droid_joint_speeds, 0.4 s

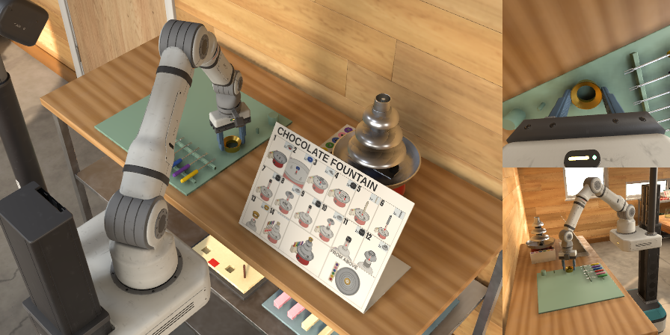R joints -27 50 94 0 35 -43, 576 263 29, 1 0 -100, -94 33 -1, 57. Torso joints 532. Base. Camera -453 -906 1384, 50 53 -68, 71 -71 -3

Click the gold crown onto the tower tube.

[0.00, -0.01, 0.00, 0.00, 0.01, 0.00, 0.54, 0.000, 0.000, 0.000, 0.000]
